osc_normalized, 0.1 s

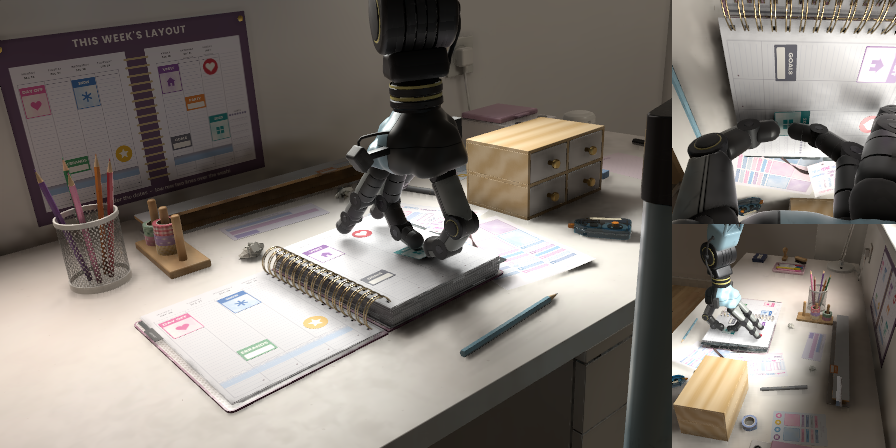R 330 -218 38, 0 0 -100, 98 -21 0, 9, tips 0 -17 158, 30 122 159, 0 15 160, -30 124 157. Base. Camera -101 385 361, 65 -68 -36, -74 -66 -9

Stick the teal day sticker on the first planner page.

[0.001, -0.002, -0.019, 0.000, 0.000, 0.000, 0.89, 0.000, -0.001, -0.007, 0.000, 0.000, 0.000, 0.000, 0.000, 0.000, 0.000, 0.000, 0.000, 0.000, 0.000, 0.000]
